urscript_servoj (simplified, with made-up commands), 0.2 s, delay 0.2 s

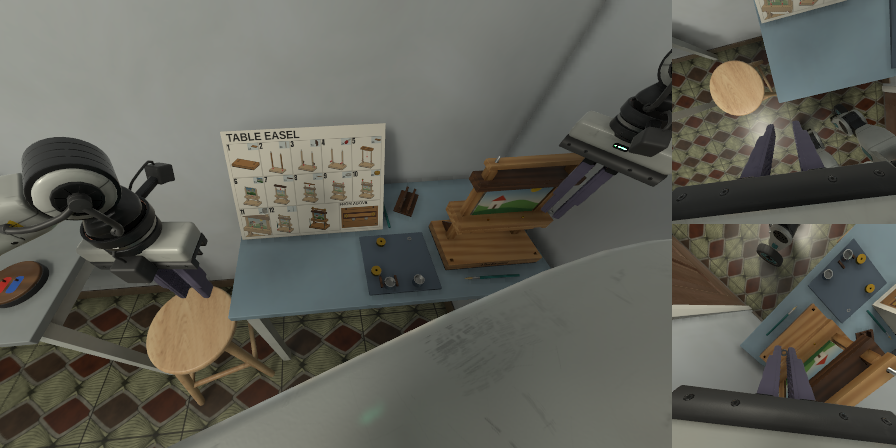R joints 30 119 -49 111 -70 68 -111, 272 -549 976, 0 0 -100, 95 32 0, 10. L joints 75 37 -78 113 -100 97 52, 401 130 927, 0 0 -100, -38 -92 0, 30. Torso joints 390. Base. Head -23 53. Camera 138 -29 1351, 56 -24 -80, -39 -92 0
right: servoj([0.5268, 2.0801, -0.8575, 1.9305, -1.2296, 1.1835, -1.9400])
right: rq_move(234)
left: servoj([1.3146, 0.6444, -1.3692, 1.9752, -1.7417, 1.6929, 0.9064])
left: rq_move(195)
set_torso([0.390])
set_base([0.000, 0.000, 0.0000])
set_head([-0.3995, 0.9195])

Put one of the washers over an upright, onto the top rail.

right: servoj([0.4387, 1.9834, -0.6132, 1.5417, -1.1996, 1.4503, -2.1119])
right: rq_move(239)
set_base([0.000, 0.000, 0.0001])
